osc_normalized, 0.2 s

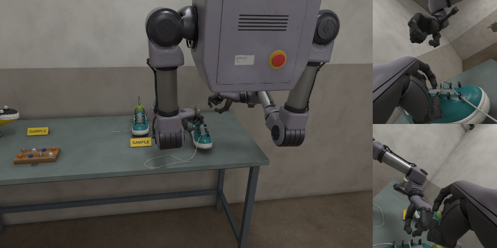R 399 -29 1012, 17 61 -77, 24 73 64, 6, tips 15 32 108, 22 61 109, 5 43 74, -11 40 66, -27 38 59. L 422 32 908, 13 -57 -81, -25 77 -58, 8, tips 15 -30 108, 22 -63 110, 5 -43 74, -11 -40 66, -27 -37 59. Base. Camera -737 297 1496, 89 -16 -43, -17 -99 3

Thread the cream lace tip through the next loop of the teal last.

[0.000, 0.000, 0.000, 0.000, 0.000, 0.000, 0.88, 0.000, 0.000, 0.000, 0.000, 0.000, 0.000, 0.000, 0.000, 0.000, 0.000, 0.000, 0.000, 0.000, 0.000, 0.000, 0.101, 0.051, 0.006, -0.103, -0.046, -0.062, 0.84, 0.000, 0.000, 0.000, 0.000, 0.000, 0.000, 0.000, 0.000, 0.000, 0.000, 0.000, 0.000, 0.000, 0.000, 0.000, 0.000, 0.000, 0.000]
